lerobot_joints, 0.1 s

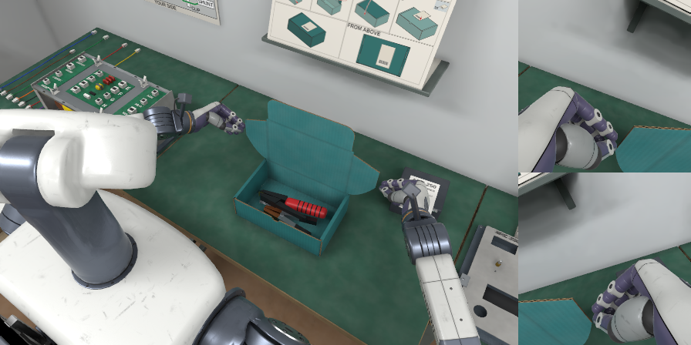R joints 25 59 -34 112 47 -33 86, 590 -209 167, 30 79 -53, 94 -35 0, 0, tips 15 41 124, 21 51 126, 4 49 125, -13 51 122, -28 53 109. L joints 33 65 -47 116 34 -29 106, 580 207 167, 34 -78 -53, -92 -40 0, 0, tips 15 -41 124, 22 -51 126, 4 -49 125, -13 -51 121, -27 -53 110. Torso joints 690. Base. Camera -25 -306 913, 51 39 -77, 55 -83 -5
{"right_j1.pos": 25.5, "right_j2.pos": 58.6, "right_j3.pos": -33.7, "right_j4.pos": 112.4, "right_j5.pos": 47.4, "right_j6.pos": -32.8, "right_j7.pos": 85.7, "right_grip.pos": 0, "right_thumb_x.pos": 14.6, "right_thumb_y.pos": 41.0, "right_thumb_z.pos": 123.8, "right_index_x.pos": 21.3, "right_index_y.pos": 51.0, "right_index_z.pos": 125.6, "right_middle_x.pos": 4.1, "right_middle_y.pos": 49.4, "right_middle_z.pos": 124.9, "right_ring_x.pos": -12.7, "right_ring_y.pos": 51.2, "right_ring_z.pos": 121.8, "right_little_x.pos": -27.9, "right_little_y.pos": 52.6, "right_little_z.pos": 108.8, "left_j1.pos": 33.5, "left_j2.pos": 65.1, "left_j3.pos": -47.2, "left_j4.pos": 115.9, "left_j5.pos": 33.7, "left_j6.pos": -29.5, "left_j7.pos": 106.4, "left_grip.pos": 0, "left_thumb_x.pos": 14.8, "left_thumb_y.pos": -41.1, "left_thumb_z.pos": 124.1, "left_index_x.pos": 21.6, "left_index_y.pos": -50.8, "left_index_z.pos": 125.7, "left_middle_x.pos": 3.6, "left_middle_y.pos": -49.4, "left_middle_z.pos": 125.0, "left_ring_x.pos": -12.6, "left_ring_y.pos": -50.8, "left_ring_z.pos": 121.4, "left_little_x.pos": -27.2, "left_little_y.pos": -52.7, "left_little_z.pos": 109.6, "t1.pos": 690.1, "forward.pos": 0.0, "left.pos": 0.0, "turn_left.pos": 0.0}

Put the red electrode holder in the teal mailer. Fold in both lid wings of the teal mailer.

{"right_j1.pos": 24.6, "right_j2.pos": 58.0, "right_j3.pos": -33.6, "right_j4.pos": 115.0, "right_j5.pos": 43.1, "right_j6.pos": -34.2, "right_j7.pos": 89.5, "right_grip.pos": 0, "right_thumb_x.pos": 14.7, "right_thumb_y.pos": 44.2, "right_thumb_z.pos": 122.8, "right_index_x.pos": 20.5, "right_index_y.pos": 47.8, "right_index_z.pos": 124.7, "right_middle_x.pos": 4.2, "right_middle_y.pos": 48.8, "right_middle_z.pos": 124.0, "right_ring_x.pos": -12.7, "right_ring_y.pos": 51.6, "right_ring_z.pos": 121.7, "right_little_x.pos": -27.8, "right_little_y.pos": 52.5, "right_little_z.pos": 108.7, "left_j1.pos": 31.8, "left_j2.pos": 64.5, "left_j3.pos": -46.0, "left_j4.pos": 118.1, "left_j5.pos": 30.8, "left_j6.pos": -31.3, "left_j7.pos": 108.3, "left_grip.pos": 0, "left_thumb_x.pos": 15.2, "left_thumb_y.pos": -45.0, "left_thumb_z.pos": 122.9, "left_index_x.pos": 21.2, "left_index_y.pos": -47.6, "left_index_z.pos": 124.6, "left_middle_x.pos": 3.7, "left_middle_y.pos": -48.4, "left_middle_z.pos": 124.0, "left_ring_x.pos": -12.6, "left_ring_y.pos": -51.2, "left_ring_z.pos": 121.1, "left_little_x.pos": -27.1, "left_little_y.pos": -52.7, "left_little_z.pos": 109.6, "t1.pos": 690.5, "forward.pos": 0.0, "left.pos": -0.1, "turn_left.pos": 0.0}
